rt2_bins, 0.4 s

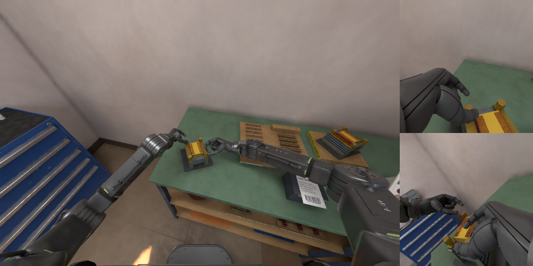R 505 -36 968, -38 89 -26, 92 39 -1, 17, tips 12 19 104, 13 60 105, 6 37 62, -8 34 55, -18 33 50. L 574 72 972, 26 -66 -71, -94 -35 -2, 16, tips 13 -19 104, 13 -60 106, 5 -36 62, -8 -34 55, -18 -32 50. Base. Head 0 46. Camera 135 0 1464, 69 0 -72, 0 -100 0

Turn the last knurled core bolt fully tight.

0 128 128 128 128 128 128 201 128 128 128 128 128 128 128 128 128 128 128 128 128 128 128 128 128 127 127 129 132 203 128 128 128 128 128 128 128 128 128 128 128 128 128 128 128 128 128 128 128 128
